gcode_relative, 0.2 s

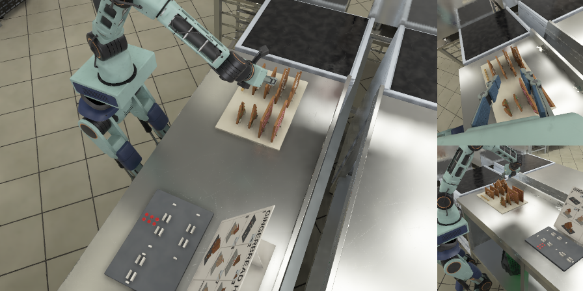R 578 144 233, 18 71 -68, 97 -23 1, 55. Base. Camera 804 -742 1092, -24 52 -82, 91 42 0

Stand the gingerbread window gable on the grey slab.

G91 G1 X22.7 Y32.4 Z-12.8 A-2.2 B1.1 C4.0 S43.8
